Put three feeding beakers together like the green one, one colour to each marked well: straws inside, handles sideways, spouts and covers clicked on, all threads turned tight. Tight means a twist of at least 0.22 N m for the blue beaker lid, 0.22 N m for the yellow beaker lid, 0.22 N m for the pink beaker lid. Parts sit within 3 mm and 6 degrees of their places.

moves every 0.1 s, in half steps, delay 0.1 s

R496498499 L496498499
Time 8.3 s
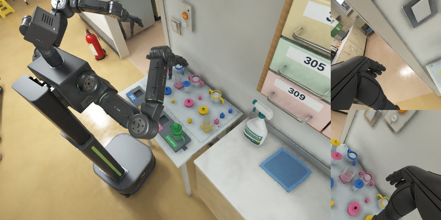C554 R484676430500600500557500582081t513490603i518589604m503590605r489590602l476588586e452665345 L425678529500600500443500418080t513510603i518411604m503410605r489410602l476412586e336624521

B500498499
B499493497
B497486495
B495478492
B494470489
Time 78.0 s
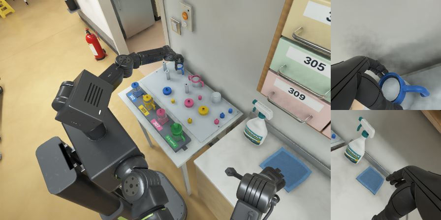C554 R549676294500600500579500561081t513490603i518589604m503590605r489590602l476588586e494665223 L484741510500600500450500413062t513498605i520424605m505424605r492467555l482468550e416674444

Lt500496500m500505500
Lt500496500i500505500m500505500
L496496499t500501500i501500500m500502500
L496484499t500492500i500503500m500503499
L494466497t501482499i499507500m500507499r500500498l500500498
L482428489t501475497i499511499m500510498
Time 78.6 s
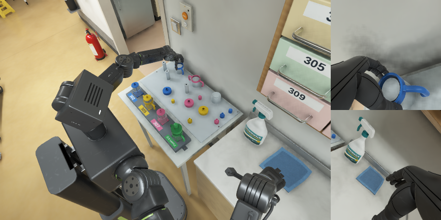C554 R549676294500600500579500561081t513490603i518589604m503590605r489590602l476588586e494665223 L484740510499600500450500413056t513497605i520428605m505429605r492467555l482468550e416673444

L464396474500498498500i499511499r500500497l501500498
L431386454500494498500t501476497i499514499m500513498l501500498e377422532
L400398432498490500500t501477497r500500498e350432521
L378432418498490500500r500500498l500500498e341452505
L371464413498490500500i499513499r500500498l500500498e345478494
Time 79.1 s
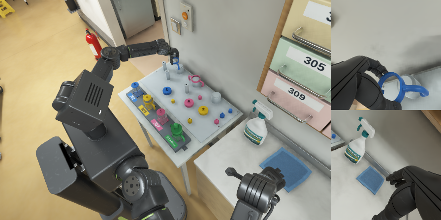C554 R549676294500600500579500561081t513490603i518589604m503590605r489590602l476588586e494665223 L475723504500600501453501412052t513494605i520429605m505429605r492467552l483467547e398662449

L369488411498488500500e353492481
L369498411498488502500r500500498l500500498
L369500411498488502500
L367500409498490502500
L367500409498488500500
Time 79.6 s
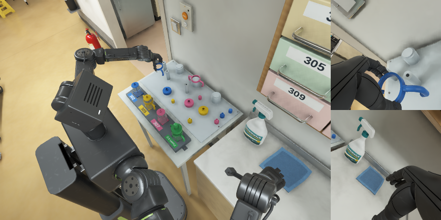C554 R549676294500600500579500561081t513490603i518589604m503590605r489590602l476588586e494665223 L449718487500600501460501408052t513494605i520429605m505429605r492467549l482467544e367659446

L367498409498488500500r500499499l500499499
L371498411498488502500
L376502416498490502500e388516410
L400510432498492502500e414514422
L429518451r500499499l500499500e441512441
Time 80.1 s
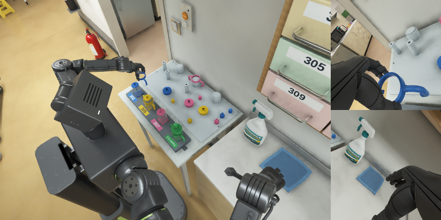C554 R549676294500600500579500561081t513490603i518589604m503590605r489590602l476588586e494665223 L423718469500600501467501406052t513494605i520429605m505429605r492466548l482466543e342662432

L460516471e469506466
L482512487498498502500e486506485
Le498502498
Lt502476497r499499500
hold
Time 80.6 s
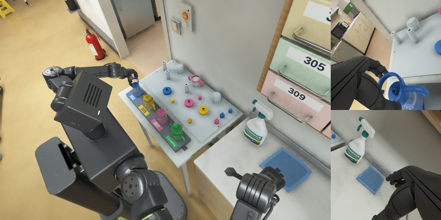C554 R549676294500600500579500561081t513490603i518589604m503590605r489590602l476588586e494665223 L415721463500600500469500405052t513494605i520429605m505429605r492465547l482466543e334664424

hold
L496522499
L496546499
L498566500
L498570500
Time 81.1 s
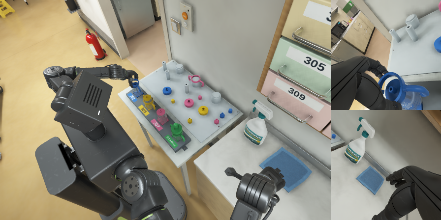C554 R549676294500600500579500561081t513490603i518589604m503590605r489590602l476588586e494665223 L414725463500600500470500405052t513494605i520429605m505429605r491465547l482465543e335663425

L498558500
L498540498
L498522498
L498512498
hold
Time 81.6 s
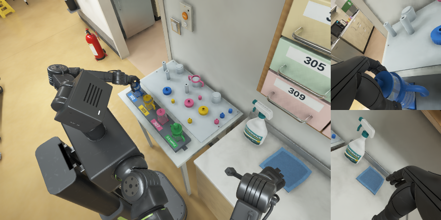C554 R549676294500600500579500561081t513490603i518589604m503590605r489590602l476588586e494665223 L414735463500600500470500405052t513494605i520429605m505429605r491465547l482465543e337663428

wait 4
L500502500
hold
hold
hold
Lt500488499i500506500m500506499
L500502500500498500500t500501500i500501500m500501500
Li500499500m500499500
L500498500500500500500t500501500i500498500m500498500
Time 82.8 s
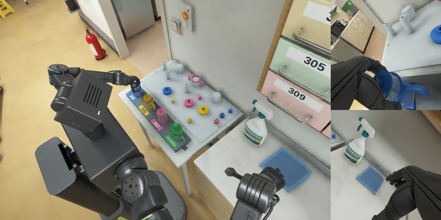C554 R549676294500600500579500561081t513490603i518589604m503590605r489590602l476588586e494665223 L414735463500600500470500405054t513495604i520429605m505429605r491464547l482465543e338663428

L498486500500508500500t500501500i500497500m500497500
L498468500500518500500t500502500i500497500m500497500
L500432498500536498500t500507500i500492500m500492500r500500501l500500501
L506404499500552498500t500505500r500501505l501502503e459500454
L534406504500566500500l501501504
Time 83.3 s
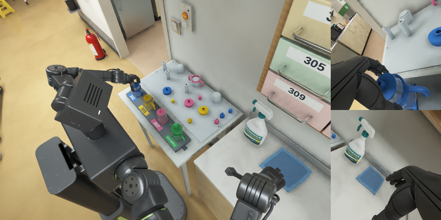C554 R549676294500600500579500561081t513490603i518589604m503590605r489590602l476588586e494665223 L415731463500600500462500407063t513499604i520424606m505424605r491464548l482465543e335663426

L566430507500574500500r500501503l500501503
L603460513500576500500r500500502
L627482517500578498500r500500502l500500501
L641494520500576498500l501500501
L645498521500576498500r500500502l501500501
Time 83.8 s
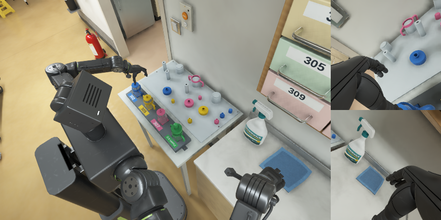C554 R549676294500600500579500561081t513490603i518589604m503590605r489590602l476588586e494665223 L429718465499600500423499437071t513503604i520419605m505419605r491466553l482467547e339662430

L645498519500570498500l500500501
L645498519502564498500l500500501
L645498517502546498500l500500501e640494558
L645500517r500501501e642496546
L645500517e646494535
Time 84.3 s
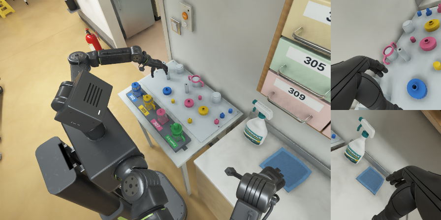C554 R549676294500600500579500561081t513490603i518589604m503590605r489590602l476588586e494665223 L458718469500600500402500479071t513503604i520419605m505419605r491466555l482467549e365661445

L645502519502504500500e650498523
L645508519
L645522519
L643556518
L635586517
